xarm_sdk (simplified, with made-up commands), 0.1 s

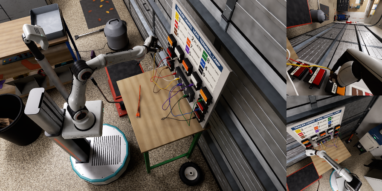R 679 482 357, 83 22 -52, -27 96 -1, 0, tips 21 53 176, 24 81 179, 9 63 90, -15 60 80, -31 60 72. Base. Camera 557 -707 1564, -2 53 -85, 100 -5 -5
arm.set_servo_cartesian([679.3, 481.8, 357.0, -178.6, 58.8, -163.4])
arm.set_gripper_position(0)
arm.move_thumb(21.3, 53.1, 176.4)
arm.move_index(23.5, 81.4, 178.7)
arm.move_middle(9.0, 63.4, 89.5)
arm.move_ring(-14.6, 60.0, 79.9)
arm.move_little(-31.4, 59.6, 72.1)
base.move(0.0, 0.0, 0.0)

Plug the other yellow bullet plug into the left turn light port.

arm.set_servo_cartesian([706.1, 490.0, 354.8, -178.7, 59.4, -163.4])
arm.set_gripper_position(1)
arm.move_thumb(23.4, 72.9, 169.7)
arm.move_index(26.6, 59.7, 170.4)
arm.move_middle(9.0, 63.3, 89.3)
arm.move_ring(-14.9, 60.4, 79.7)
arm.move_little(-30.6, 59.0, 72.8)
base.move(0.1, 0.0, 0.0)
